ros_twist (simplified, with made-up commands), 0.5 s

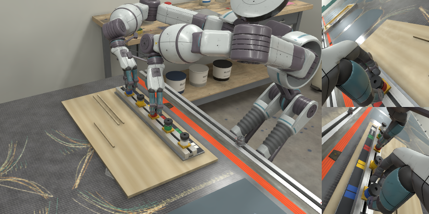R 690 -208 91, 2 3 -100, 14 99 3, 35, tips 21 30 153, 34 85 154, 9 86 154. L 691 14 89, 1 2 -100, -33 -94 -2, 34, tips 21 -31 153, 34 -86 155, 9 -85 155. Base. Camera 1296 1041 806, -45 -73 -52, -85 52 1

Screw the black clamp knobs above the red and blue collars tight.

right_twist: {linear: {x: 0.000, y: 0.001, z: 0.001}, angular: {x: 0.00, y: 0.02, z: 0.67}}
right_gripper: {position: 0.027}
right_thumb: {thumb_x: 0.001, thumb_y: 0.000, thumb_z: 0.000}
right_index: {index_x: 0.000, index_y: -0.002, index_z: 0.001}
right_middle: {middle_x: 0.000, middle_y: -0.002, middle_z: 0.000}
left_twist: {linear: {x: 0.000, y: -0.001, z: 0.001}, angular: {x: 0.00, y: 0.00, z: 0.67}}
left_gripper: {position: 0.023}
left_thumb: {thumb_x: 0.001, thumb_y: 0.003, thumb_z: 0.000}
left_index: {index_x: -0.002, index_y: 0.003, index_z: 0.000}
left_middle: {middle_x: 0.000, middle_y: 0.019, middle_z: 0.000}
cmd_vel: {linear: {x: 0.000, y: 0.000}, angular: {z: 0.000}}
